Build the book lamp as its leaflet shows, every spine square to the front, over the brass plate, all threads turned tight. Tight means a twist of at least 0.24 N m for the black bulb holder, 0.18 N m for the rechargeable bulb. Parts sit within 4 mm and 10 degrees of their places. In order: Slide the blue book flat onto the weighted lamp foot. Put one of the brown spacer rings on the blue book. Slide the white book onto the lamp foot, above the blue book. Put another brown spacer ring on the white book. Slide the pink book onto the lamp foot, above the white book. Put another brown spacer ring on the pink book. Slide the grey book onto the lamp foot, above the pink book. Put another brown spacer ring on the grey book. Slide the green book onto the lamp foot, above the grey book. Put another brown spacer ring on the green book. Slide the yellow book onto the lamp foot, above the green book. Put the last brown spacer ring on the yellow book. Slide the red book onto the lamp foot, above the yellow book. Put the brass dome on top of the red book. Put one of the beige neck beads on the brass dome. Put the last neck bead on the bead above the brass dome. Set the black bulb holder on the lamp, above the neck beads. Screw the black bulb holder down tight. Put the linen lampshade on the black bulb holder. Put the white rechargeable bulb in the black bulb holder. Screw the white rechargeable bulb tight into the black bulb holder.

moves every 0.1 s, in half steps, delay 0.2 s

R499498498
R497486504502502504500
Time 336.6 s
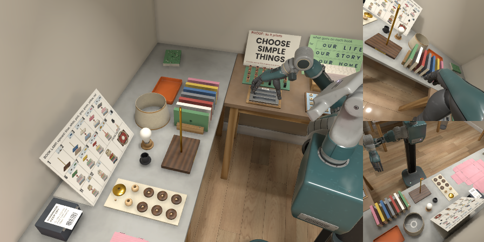C544 R589696498500600499410500543096t515488623i521606624m504606625r487607622l472604602e668703472

R494468510503504510500
R484458526502506517500
R472458546502510526500
R462468557502512530500
R458480559503514532500
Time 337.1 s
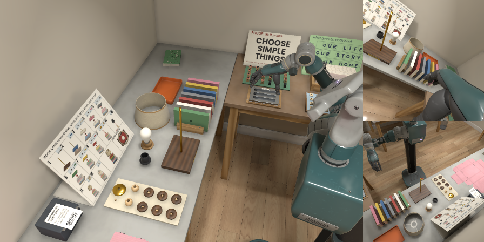C544 R586690502491600501412492546096t515488623i521606624m504606625r487607622l472604602e667702474

R456492558501514533500
R453502557499514534500
R454508555497514530500e497514495
R455514549498514528500e499512494
R462516540498514523500
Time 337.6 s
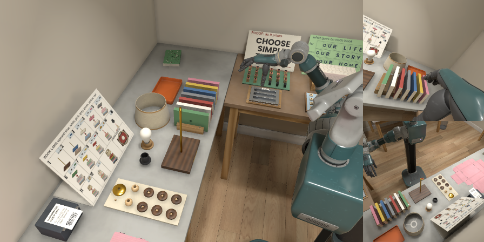C544 R573687520461592504425466557096t515488623i521606624m504606625r487607622l472604602e664705475

R470514529498510519500
R481508516499506512500
R491504505501504506500
hold
hold
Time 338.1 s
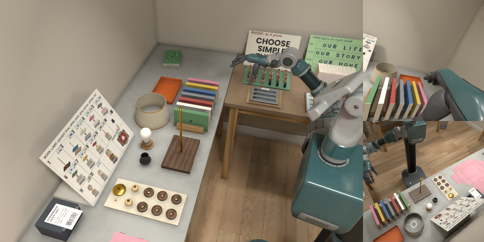C544 R565690527449586506435458564096t515488623i521606624m504606625r487607622l472604602e663707474

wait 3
R502498495
hold
R500498496
hold
hold
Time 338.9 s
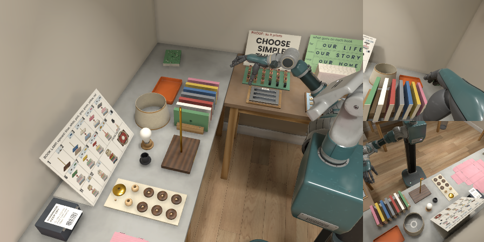C544 R565690527449586506436457564096t515488623i521606624m504606625r487607622l472604602e663707474

hold
Rr500498500
Ri501500500m501500500r500475500l501490505
Ri502500500m502500500r501445484l504460505
Ri502500500r502443458l507439483
Rr502465448l506451456
Rr501489468l503479458
Rr501499490l500497478
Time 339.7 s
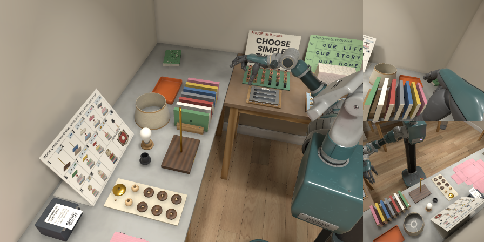C544 R565690527449586506436457564096t515488623i523606624m506606625r489541581l479541585e663707474

Rr501500498l500501492
Rr500500498
R501488497r500500496l500501497e500490500
R501472497r500500498e500472500
R501454497r500500498e500458500
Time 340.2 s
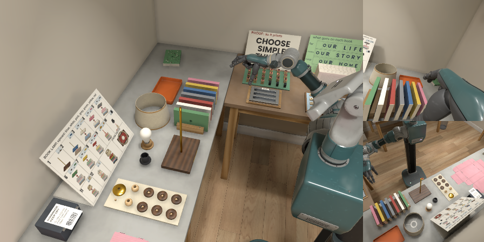C544 R565690527449586506436457564096t515488623i523606624m506606625r490540569l479539561e663707474

R500446496e499450503
R498446496e497452504
R499450498e499456503
R501456497e500460500
R501462497e501462497
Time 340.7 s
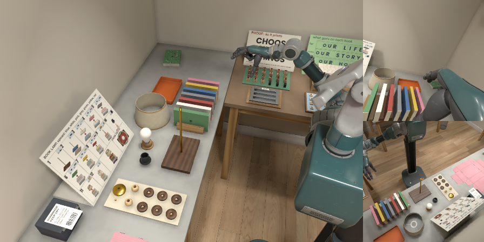C544 R565676527449586506436457564096t515488623i523606624m506606625r490540566l478539559e663694475

R501472497e503468492
hold
hold
hold
hold
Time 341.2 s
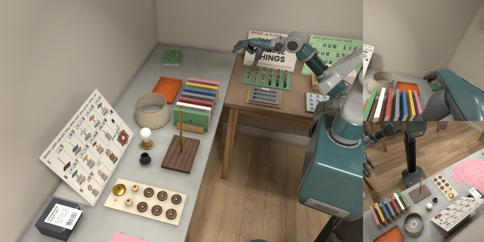C544 R566671527449586506436457564096t515488623i523606624m506606625r490540566l478539559e663688474

hold
R485506510497504508500t500504501i500493501m500496500
R468518525495508516500t500509501i500487501m500490500
R450534543491514522500t500511501i500486500m500488500
R438546551489520528500t500513500i501489500m500488500
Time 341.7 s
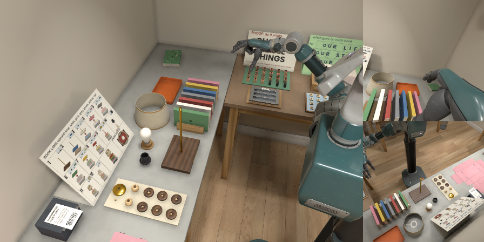C544 R563672529446584506438456565096t515490624i523600625m506604625r490540566l478539559e663688474

R430556553485524528500t500512500i501488500m500488500
R427562550481524525500t500512500i500487500m500488500
R425566547479526520500t500513500i500488500m501488500
R428570543476528514500t500511500i500488500m501488500
R433570536474530506500t500510500i500495500m500488500
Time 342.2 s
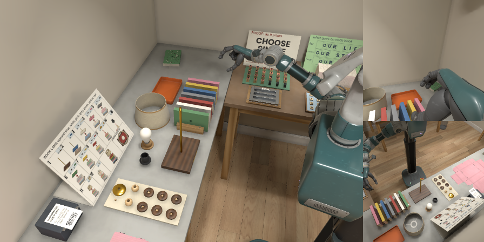C544 R544687544430571507464456582052t515512624i524577625m506581625r490540566l478539559e653692478

R439566531474530497500t500509500i500495500m500493500
R446558523475528490500t500504500i500497500m500495500
R454550516476526483500t500503500i500497500m500497500
R463542512478526478500t500502499m500498499
R471534508481526476500t501513497i499494498m500494498r500501498l501500499
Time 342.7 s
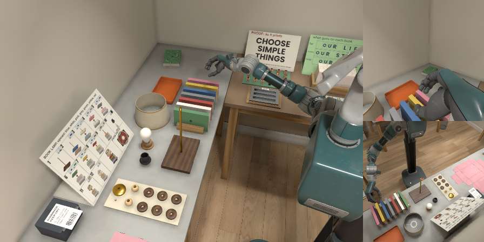C544 R529703551433574507483476596030t515523624i524568625m507569625r490540566l478539559e636698481

R476528505482524473500t500501500i500499500m500499500r500501500l501500500
R480524505483522471500t500507499i499496499m500497499r500500499l500500499
R482520505486522469500t499495501i500503501m500502501r500500501l500500501
R483516502488522468500
R487512500488522468500
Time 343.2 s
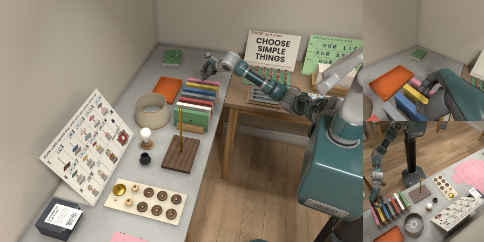C544 R522713554457590505503496600019t515531623i523564625m506565624r490540565l479539559e612697485

R488510499490520467500
R490510498493518468500
R493508499493518468500
R495504498495516471500
R495502498496514475500
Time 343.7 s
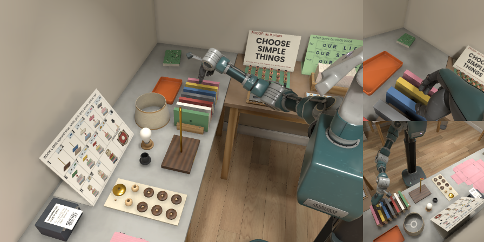C544 R520717554485599502520501598026t515526624i523567625m507567625r490540566l479539560e592690485

R498502496497510481500
R500500496499506489500
R503498496500502496500
hold
R501498497
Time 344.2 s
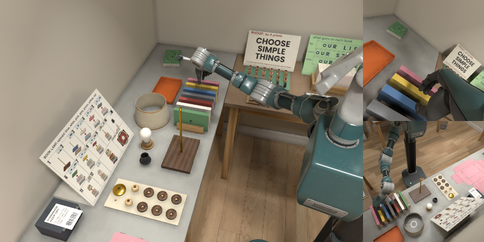C544 R520717554500600500528500596026t515526624i523567625m507567625r490540566l479539560e583686484

hold
R500502496
R499516494
R498534492
R498542492
R498542492500498500500
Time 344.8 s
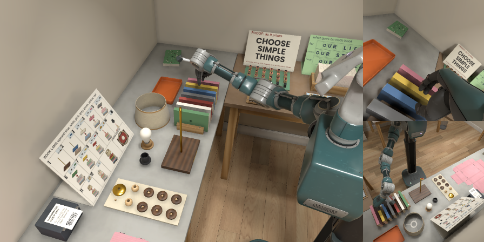C544 R520721553500600500528500596026t515526624i523567625m507567625r490540566l479539560e583687483

R501538493
R500532496
R500528496
R500524496
R503514496
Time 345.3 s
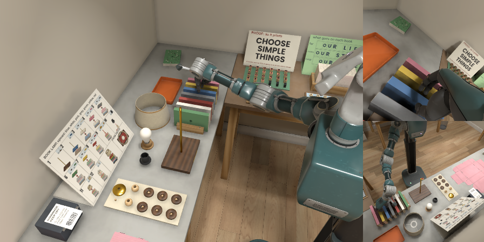C544 R519731553500600500527500596026t515526624i523567625m507567625r490540566l479539560e583691481

hold
hold
R503502496m500501500
R501504497
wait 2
R503504496t500502500i500497500m500499501
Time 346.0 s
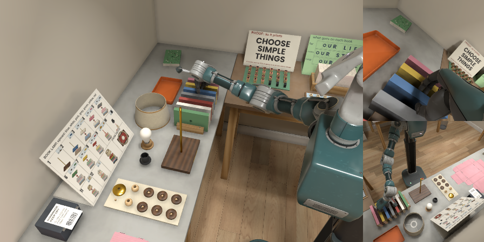C544 R519733553500600500527500596026t515526624i523567625m507567625r490540566l479539560e582691481

R503506496t500507501i500495500m500497501
Rt500509501i500495500m500496501
R503508496t500504500i500495500m500495500
Ri500498500m500499500
Rt502515495i499492497m499494497r500500498l500500499
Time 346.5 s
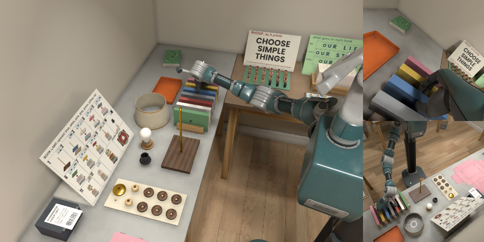C544 R519733553500600501527499596018t515530625i524563626m507563625r490540566l479539560e582691481

Rt503528489i498487495m499490495r500500497l500500497
Rt504536483i497483493m499486493r500500497l501500497
R503504496t504535484m499486494r500500497
R503482496i498483493r500500497l501501498
R503454496r500500497l500500498
R503418496i498482493m499485493r500500497l500500498
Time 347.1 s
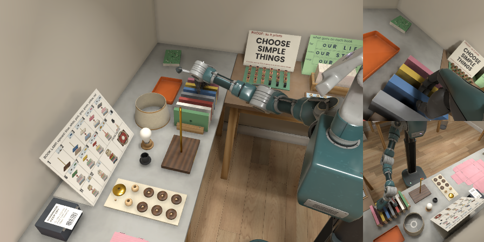C544 R519733553501600500527500596015t514533624i523563625m506563625r490540562l479540556e582691481

R502396495r500500497l500500498
R502390495
R503396496500502500500r500501498l500501498e486450516
R504418498494508501500
R506440499487514505500
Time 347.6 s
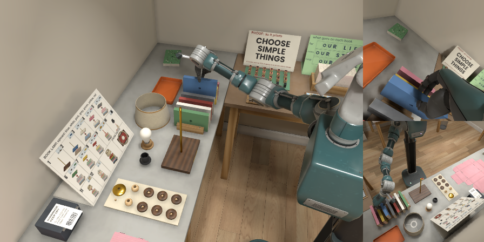C544 R519709553500600500527500596015t514533624i524562625m505563625r490540558l479540553e581683485

R511464499479520508500r499501499l500501499
R516478501476526510500
R523488502474528511500
R525492501477528512500r500501499
R527494500478528514500
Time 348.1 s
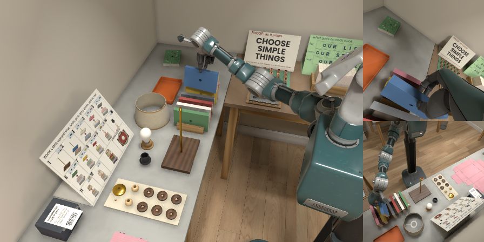C544 R522700553491598483544519588015t514533624i524562625m505563625r490542557l478542551e576672486

R526494498479528515500
R526494498477528516500
R526494498478528518500
R525494496480528519500
R524494495480528519500
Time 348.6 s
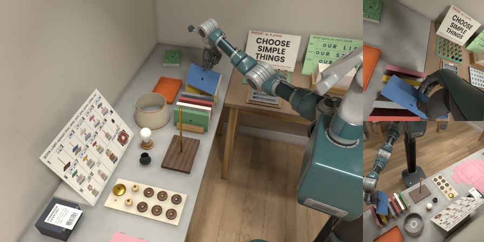C544 R527699553472590468560543568015t514533624i524562625m505563625r490542556l478542551e576666487

R521492494481526521500
R519490493482526522500
R516490492485528523500
R515490490485528523500
R511488490485526523500
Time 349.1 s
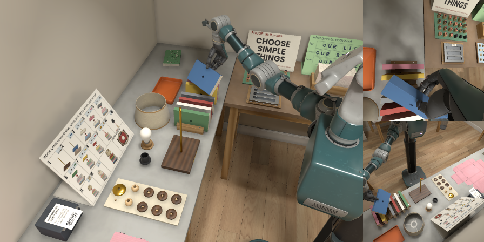C544 R530697553450578464564562546015t514533624i524562625m505563625r490542556l478542551e581667489

R508484489486526525500
R504482489488528526500
R503482487488528526500
R498480487491526527500
R494478488492526529500
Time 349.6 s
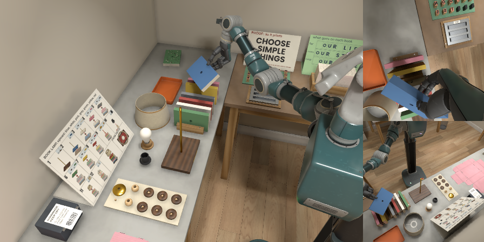C544 R531693551424559473555581520015t514533624i524562625m505563624r490542556l478542551e586676489

R489476488494526528500
R484474486495526530500e499536485
R481470485497526529500
R478468484497526530500
R471466483499526530500
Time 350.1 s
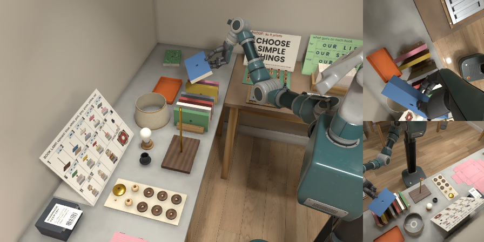C544 R527687550408538489538592505015t514533624i524562625m505563624r490542556l478542551e586685486

R467466483500526531500
R462464483502524530500
R461466484503520528500t506533485i497481493r500501500
R466472486503516523500
R472480489503512519500
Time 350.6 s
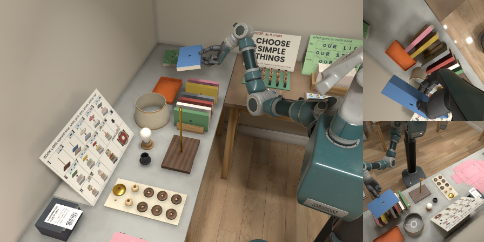C544 R517677547401511512511599499015t514533624i524562625m505563624r490543556l478542551e578695476

R486488494
R496494496502502504500
hold
R502496495501500502500
hold
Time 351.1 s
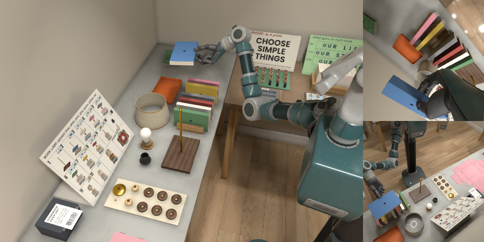C544 R513674546402503518503600500015t514532624i524562625m505563624r490543556l478542551e575697473

hold
R501498497 B499505499
B497514498
B494525496
B491535495
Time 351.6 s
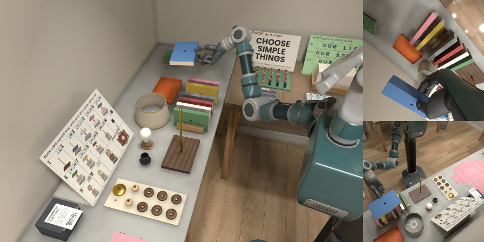C544 R513674545402503518503600499015t514532624i524562625m505563624r490543556l478542551e575697471

B489544493
B488552492
B487559491
Ri496481492m501486494 B485564490
B484567489
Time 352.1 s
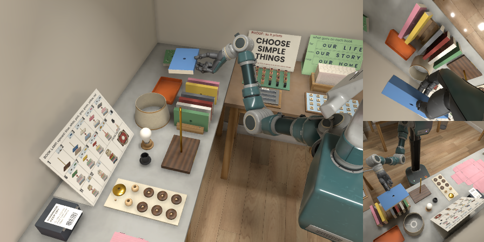C544 R512674523402503520503600500015t514532624i524562625m505563624r490543556l478542551e572697448

B484568489
B485569489
Rt505534484m498487495 B485568490
B485565490
B486560491
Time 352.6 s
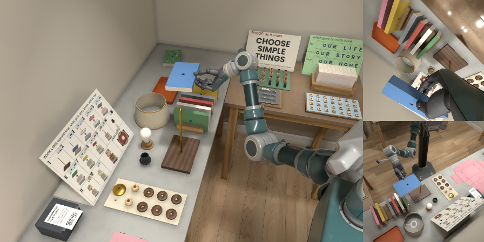C544 R510674491403503524503600500015t515532624i523562625m507563624r490543556l478542551e567697414

B487554491
B489547492
B491538494
B493529495
B495519497
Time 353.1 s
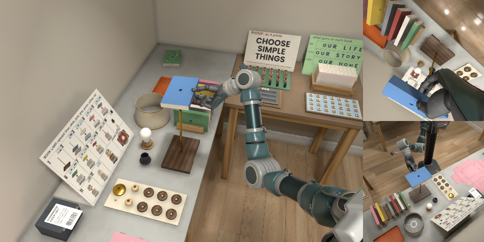C544 R508674467404503527503600500015t514533624i523562625m507563624r490543556l478542551e563697388

B498509498
hold
hold
hold
hold
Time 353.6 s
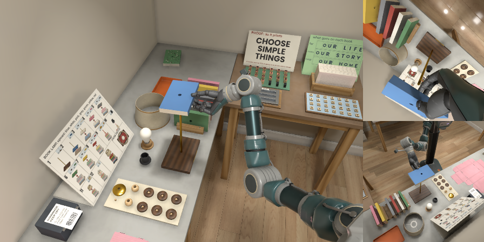C544 R508674463404503528503600499015t514533624i523562625m507563624r490543556l478542551e562697384

hold
hold
hold
hold
hold
R496500497502500504500
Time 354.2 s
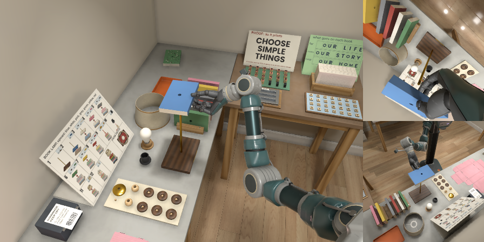C544 R507674463404503528503600499015t514533624i523562625m507563624r490543556l478542551e562697383

R491500500503500505500
R493500499
hold
R500498496
hold
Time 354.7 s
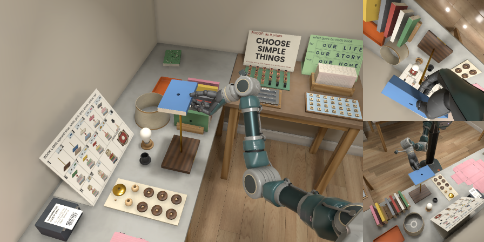C544 R506674463404500528501600500015t514533624i523562625m507563624r490543556l478542551e561697383

R501500497499500503500
R505514497498500505500
R512528496498500510500
R513540495499500512500
R514542497498500514500
R514538497497502513500
